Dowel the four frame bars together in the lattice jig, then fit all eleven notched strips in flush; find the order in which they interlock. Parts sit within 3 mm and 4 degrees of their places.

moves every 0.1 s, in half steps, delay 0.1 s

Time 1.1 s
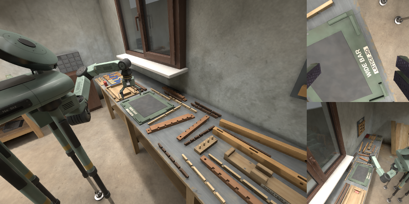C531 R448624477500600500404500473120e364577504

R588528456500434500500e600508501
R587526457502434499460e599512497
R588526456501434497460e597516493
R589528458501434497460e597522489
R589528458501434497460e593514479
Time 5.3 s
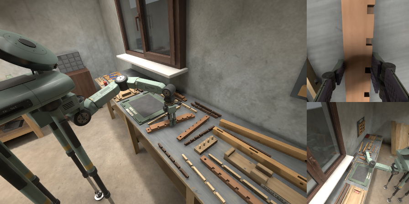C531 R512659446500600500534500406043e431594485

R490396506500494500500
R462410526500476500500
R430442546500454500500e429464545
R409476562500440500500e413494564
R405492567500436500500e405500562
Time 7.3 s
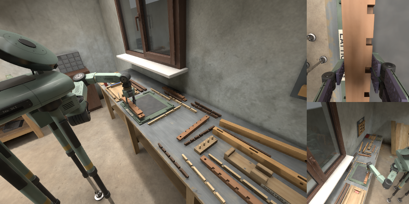C531 R434654500498600504583500555043e345590506

hold
hold
hold
R500500500
R500504500
R500506500
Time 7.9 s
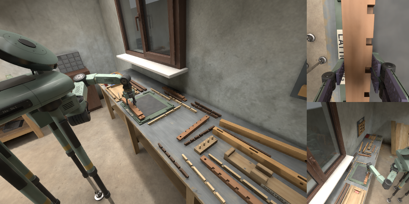C531 R434656500498600504584500555043e345591506

R500508500
R499510498
R501510497
R502508499
R502504496
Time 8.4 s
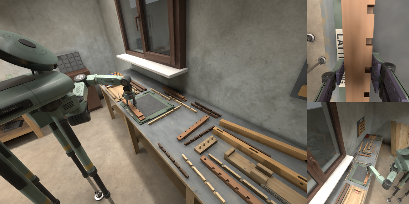C531 R434659499498600504584500555043e345592506

R505502492
R505502492497500499500
R502504496
R499506498496500498500
R498506501496500498500
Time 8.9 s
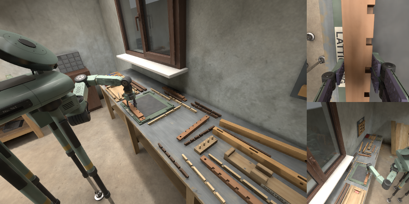C531 R434660499499600502583500555043e345593507

R497506502
R497508502499500498500
R498508501499500498500
hold
hold
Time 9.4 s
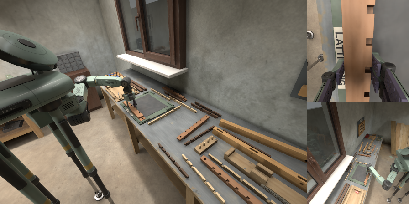C531 R434662499500600500584500555043e344594507

R500504500500500500512
R500502500
hold
hold
hold
hold
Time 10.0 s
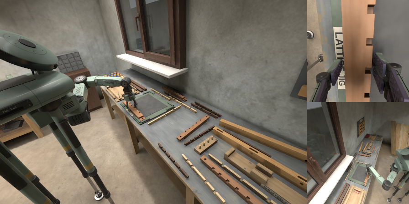C531 R434662499500600500584500555055e344595507

hold
R500470500
R498440504500500500490e497476492
R490416518505498504500e494460487
R479410542510494508500e494450483
R463440573518490514500e493454481
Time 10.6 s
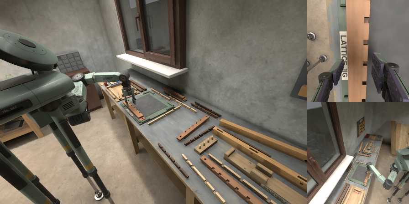C531 R432646503497600504582500557045e343586504

R448474601526486519500
R441496610528484522500
R444500603525486522500
R456508580521488518500
R470516554514492510500
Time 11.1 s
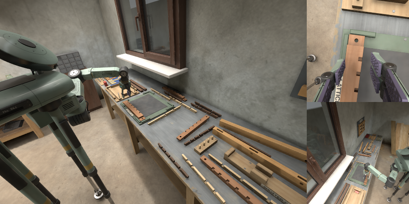C531 R418643529478595524575500567045e342579500

R485514528508498505500
R494506509504500502500
hold
hold
hold
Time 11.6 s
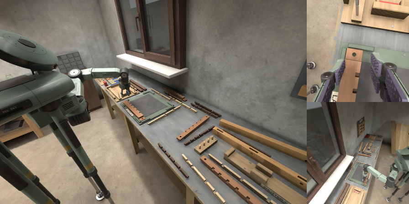C531 R416644532476593527574500568045e342579500

B502497497
B505491492
B509485486
B513479480
B516473475
B519468471
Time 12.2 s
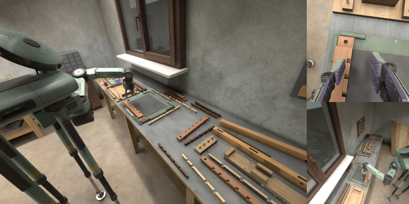C531 R432644528477593528577500564045e360579499

B521464466
B522462464
B523460462
B524458462
B525457461
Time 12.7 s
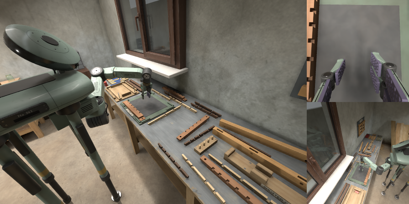C531 R475644511481593531585500553045e401579491

B524459462
B522461463
B521464466
R500500500 B519467469
B517472474
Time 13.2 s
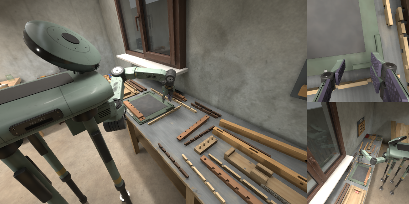C531 R516644487485593533591500541045e439579479

B514477478
B510484484
B506489490
B503496496
hold
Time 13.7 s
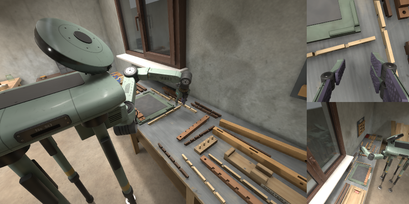C531 R534645474487593534594500535045e454579472

hold
hold
hold
hold
hold
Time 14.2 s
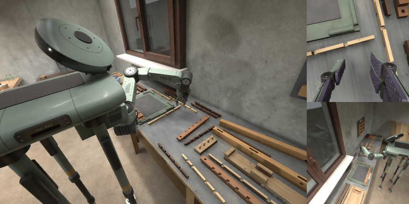C531 R534644475488593534594500535045e454579473

R512488511488498496500
R524478527475496490500
R537484555459492483500
R549496578452490480500
R556502597467488485500
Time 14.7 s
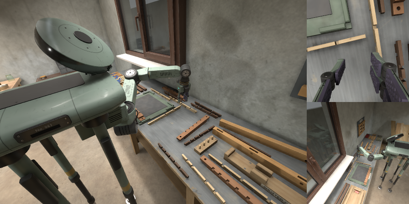C531 R542641485497600506592500540045e454587476

R557500599495488496500
R548500588526490512500
R537500571551492525500
R528496556561494530500
R523496552563496533500
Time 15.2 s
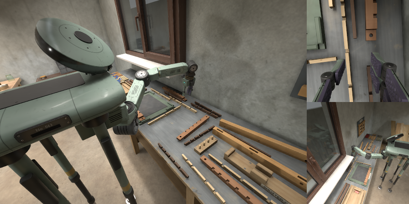C531 R553642507483594528588501548045e475586472

R513512555560496531500
R502528563551496525500
R482552573531498516500
R463564577
R447552592
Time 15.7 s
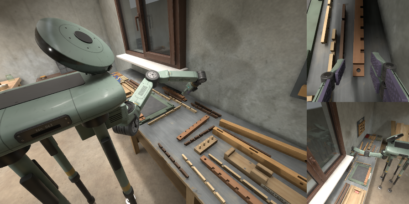C531 R551652525465575557586501551045e485590469

R441526601
R439508602502502499500
R443502597
R457502574
R470502550
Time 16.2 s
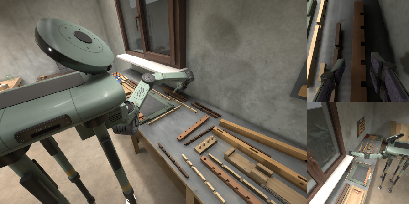C531 R536655550466575557586500551045e478595474

R487500525
hold
hold
hold
R499514506
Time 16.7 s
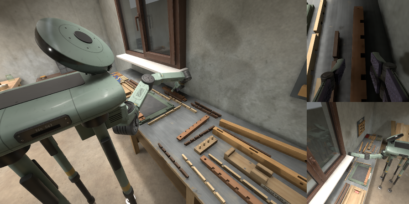C531 R534655553466575557586500550045e477596474

R496528512
R492536517
R490530518
R492520517
R495514510
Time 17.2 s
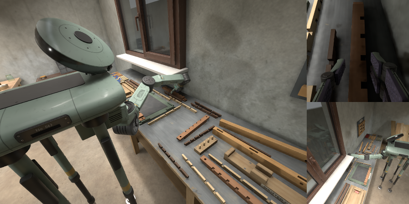C531 R532663557466575558586500551045e478600475

R496508505
hold
hold
R500500500500500500460
R500500500500500500460
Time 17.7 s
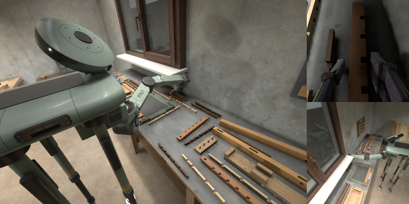C531 R532664558466575558586500550044e477601475

R500500500500500500460
R500500500500500500461
hold
hold
hold
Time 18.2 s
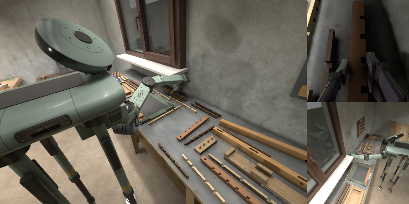C531 R532664558466575558586500550029e477601475

hold
hold
hold
R507476489
R516454473
R535448443
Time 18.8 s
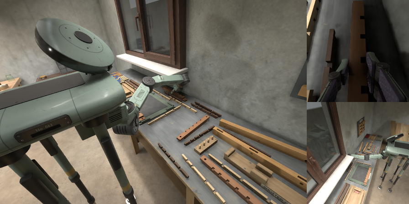C531 R533661556466574558586500550029e477598474

R551458416
R557460403
R554454405
R537438413500504500500
R517426421500510500500
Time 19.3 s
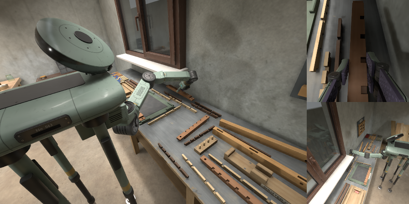C531 R545648534467574558587500550029e480587470

R470444436498522501500e422454507
R428470446498534501500e366484527
R401482451500544500500e329506529
R396480452500550500500e320514514
R414480464499556503500e332534504
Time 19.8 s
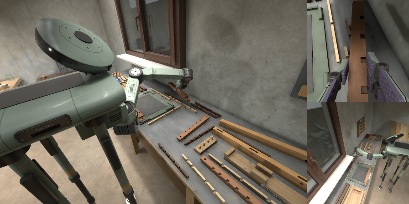C531 R531637518486574566598499522029e445583474

R444478486501564502500e353540491
R466478502500566500500
R474476507500568500500
R480476510500570500500
R490476514500568500500
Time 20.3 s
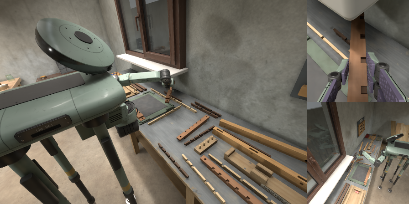C531 R519631515525574562593500462029e411592468

R490476514502566499500
R483474511502566496500
R483480506501554497500
R489486505502536499500
R495492503503520501500
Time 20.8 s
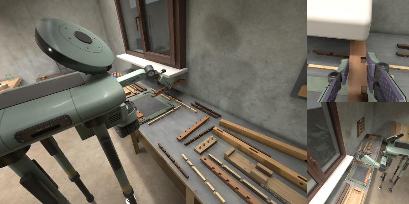C531 R515625518556573539557499418029e398604464

hold
hold
hold
B500501500
B500506500
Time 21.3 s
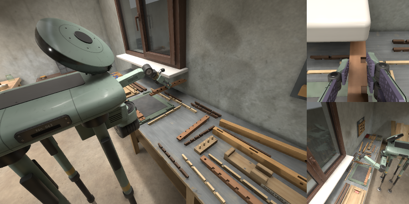C531 R515625518558573536553500415029e398604464

B500514500
B500522500
B501529501
B501534501
B501537500
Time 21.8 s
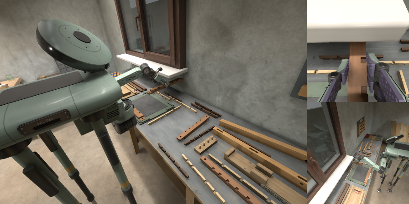C531 R508625529558573536553500415029e392604474

B501538500
B501536500
B501532501
B501527501
B500520500
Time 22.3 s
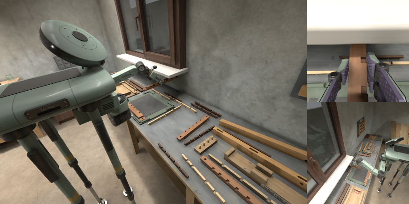C531 R498625545558573536553500415029e382604490

B500511500
R501498497
hold
hold
hold
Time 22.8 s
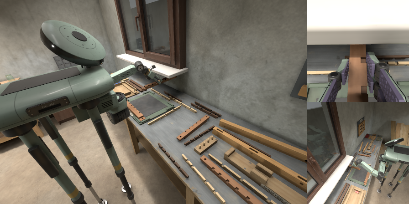C531 R497625547558573536553500415029e380604493

hold
R496504500500514500500
R492508503500528500500
R487514506499544498500
R484518505502556499500
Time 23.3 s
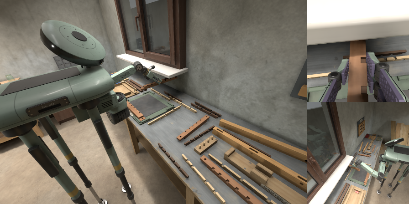C531 R495627548564573524535500406029e380611493

R482522504502562499500
R482522504502564499500
R483520506500562500500
R483520506500562500500
R482520504502562499500
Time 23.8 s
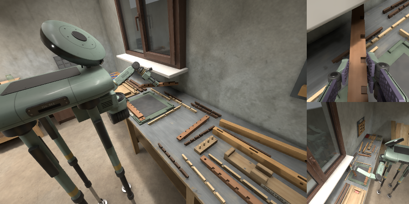C531 R490632549567572484477500403029e390621499

R480522506502564499500
R480522506501564502500
R481524503501562502500
R487534494501560502500e570470522
R495544484501556502500
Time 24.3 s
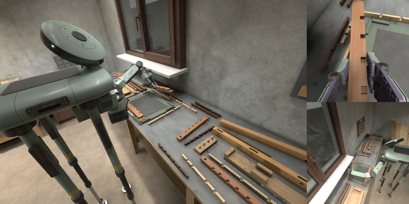C531 R485640549548571449426500432029e409618507

R513556468503536501500e518478505
R529568451e479498497
R525556456501502502500
R519538469
R510518486
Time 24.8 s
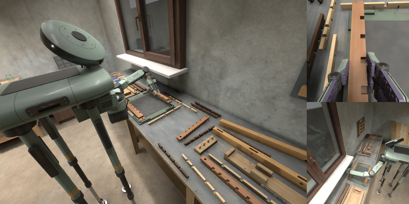C531 R490654540538572442416500445029e409619507

hold
hold
R500500500
R499504498
R499508498
R500510500
